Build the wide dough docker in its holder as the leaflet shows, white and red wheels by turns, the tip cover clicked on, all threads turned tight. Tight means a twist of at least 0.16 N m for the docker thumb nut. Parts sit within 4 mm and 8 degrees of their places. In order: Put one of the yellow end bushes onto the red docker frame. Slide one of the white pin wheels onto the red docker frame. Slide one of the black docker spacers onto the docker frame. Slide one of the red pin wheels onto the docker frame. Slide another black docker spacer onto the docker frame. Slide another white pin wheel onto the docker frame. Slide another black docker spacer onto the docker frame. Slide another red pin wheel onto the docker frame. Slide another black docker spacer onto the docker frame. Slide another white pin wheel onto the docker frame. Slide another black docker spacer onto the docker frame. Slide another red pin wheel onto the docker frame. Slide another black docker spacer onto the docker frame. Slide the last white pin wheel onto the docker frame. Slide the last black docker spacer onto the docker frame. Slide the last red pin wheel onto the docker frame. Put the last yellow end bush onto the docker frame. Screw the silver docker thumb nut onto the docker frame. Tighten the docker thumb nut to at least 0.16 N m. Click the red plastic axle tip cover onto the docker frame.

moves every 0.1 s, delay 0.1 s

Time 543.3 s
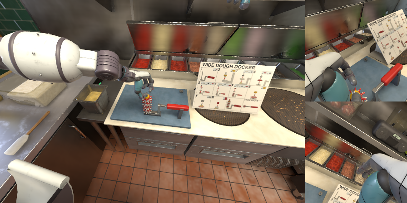C548 R566512366499600500525500597119t521486652i530630654m506630655e633527285 L493604355529595488451504413011t524466634i527424636m509444580e355526310 E514548

L536499516500494504500t500508501i499490499m500501509
L540510525501492505500t500506499i499492499m500500507
L540518530501491506500e554494542
L537522532501490506500t500499499e558496539
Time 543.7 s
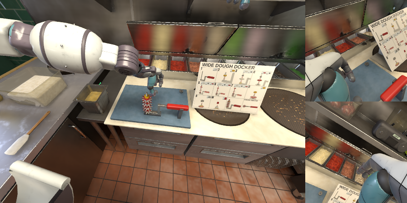C548 R566512366499600500525500597119t521486652i530630654m506630655e633527285 L506603362525596490458502409024t524474634i526413635m509446590e370521325 E514548

L536523532502489506500m500500501
L535525531502489507500
L535524532502489507500e559505528
L534526532501489506500e561507524
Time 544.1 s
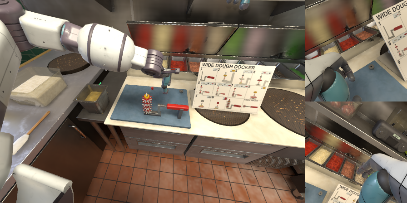C548 R566512366499600500525500597119t521486652i530630654m506630655e633527285 L523614377516599495473499404024t524473633i525411635m509446592e395522340 E514548

L534529532501489506500e560511521
L534531531502490507500e560514518
L533531531502490507500e561517515
L532531530502490506500e560519511
